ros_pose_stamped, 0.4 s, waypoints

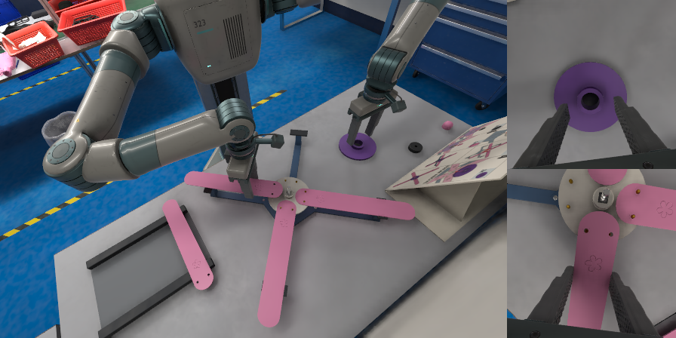R 532 -100 91, 0 0 -100, 81 -59 0, 52. L 501 308 53, -1 0 -100, 7 -100 0, 66. Base. Camera 887 -167 680, -56 13 -82, 39 91 -12
right_pose: {position: {x: 0.5321, y: -0.1002, z: 0.0912}, orientation: {x: 0.891, y: 0.454, z: 0.000, w: 0.001}}
right_gripper: {position: 0.0518}
left_pose: {position: {x: 0.5006, y: 0.3079, z: 0.0534}, orientation: {x: 0.999, y: 0.034, z: -0.004, w: 0.000}}
left_gripper: {position: 0.0661}
base: {forward: 0.0000, left: 0.0000, turn_left: 0.000}

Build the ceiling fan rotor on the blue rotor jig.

right_pose: {position: {x: 0.5326, y: -0.1022, z: 0.0913}, orientation: {x: 0.891, y: 0.454, z: 0.000, w: 0.001}}
right_gripper: {position: 0.0419}
left_pose: {position: {x: 0.5006, y: 0.3077, z: 0.0534}, orientation: {x: 0.999, y: 0.034, z: -0.004, w: 0.000}}
